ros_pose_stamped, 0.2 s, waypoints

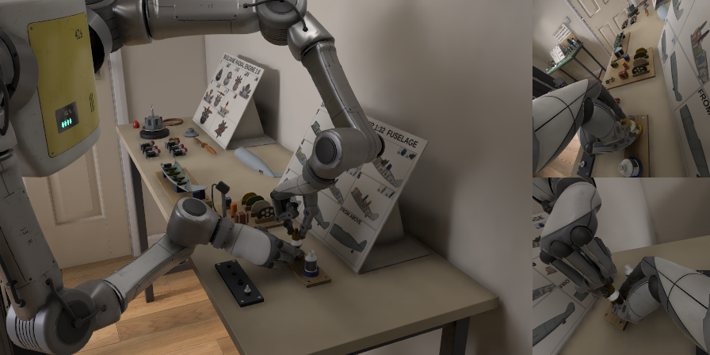R 512 109 28, 63 60 -50, 69 -73 0, 9, tips 15 31 134, 17 65 135, 7 49 67, -11 47 60. L 515 116 73, 0 0 -100, 84 -54 0, 5, tips 16 -35 134, 17 -63 135, 7 -49 68, -11 -47 60. Base. Camera 561 -901 597, -10 92 -37, 100 10 -2
right_pose: {position: {x: 0.5120, y: 0.1089, z: 0.0283}, orientation: {x: -0.804, y: -0.319, z: -0.466, w: 0.185}}
right_gripper: {position: 0.0094}
right_thumb: {thumb_x: 0.0154, thumb_y: 0.0314, thumb_z: 0.1340}
right_index: {index_x: 0.0167, index_y: 0.0654, index_z: 0.1354}
right_middle: {middle_x: 0.0073, middle_y: 0.0488, middle_z: 0.0673}
right_ring: {ring_x: -0.0109, ring_y: 0.0467, ring_z: 0.0604}
left_pose: {position: {x: 0.5147, y: 0.1160, z: 0.0725}, orientation: {x: 0.876, y: 0.481, z: 0.000, w: 0.002}}
left_gripper: {position: 0.0047}
left_thumb: {thumb_x: 0.0160, thumb_y: -0.0351, thumb_z: 0.1339}
left_index: {index_x: 0.0170, index_y: -0.0632, index_z: 0.1354}
left_middle: {middle_x: 0.0073, middle_y: -0.0486, middle_z: 0.0679}
left_ring: {ring_x: -0.0108, ring_y: -0.0471, ring_z: 0.0600}
base: {forward: 0.0000, left: 0.0000, turn_left: 0.000}

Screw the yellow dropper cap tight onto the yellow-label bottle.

right_pose: {position: {x: 0.5130, y: 0.1087, z: 0.0254}, orientation: {x: -0.805, y: -0.320, z: -0.465, w: 0.185}}
right_gripper: {position: 0.0000}
right_thumb: {thumb_x: 0.0174, thumb_y: 0.0535, thumb_z: 0.1270}
right_index: {index_x: 0.0207, index_y: 0.0442, index_z: 0.1274}
right_middle: {middle_x: 0.0073, middle_y: 0.0481, middle_z: 0.0680}
right_ring: {ring_x: -0.0109, ring_y: 0.0468, ring_z: 0.0605}
left_pose: {position: {x: 0.5155, y: 0.1164, z: 0.0713}, orientation: {x: 0.965, y: 0.262, z: 0.003, w: 0.000}}
left_gripper: {position: 0.0000}
left_thumb: {thumb_x: 0.0190, thumb_y: -0.0447, thumb_z: 0.1313}
left_index: {index_x: 0.0181, index_y: -0.0550, index_z: 0.1327}
left_middle: {middle_x: 0.0072, middle_y: -0.0481, middle_z: 0.0681}
